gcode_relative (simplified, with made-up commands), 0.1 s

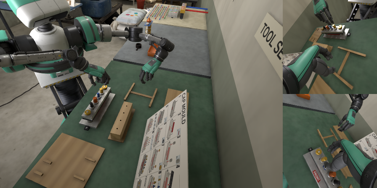R 327 124 148, 0 1 -100, 36 93 1, 39, tips 15 20 124, 24 74 125, 6 74 125, -10 40 66, -21 39 59. L 434 368 134, -1 -1 -100, 0 100 -1, 31, tips 15 -24 125, 24 -70 126, 7 -70 126, -10 -40 66, -21 -39 60. Base. Camera 968 -104 702, -56 46 -70, 60 80 4

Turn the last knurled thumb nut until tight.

T1 G91 G1 X12.9 Y-18.7 Z2.6 A0.1 B-0.2 C-1.2 S40.4
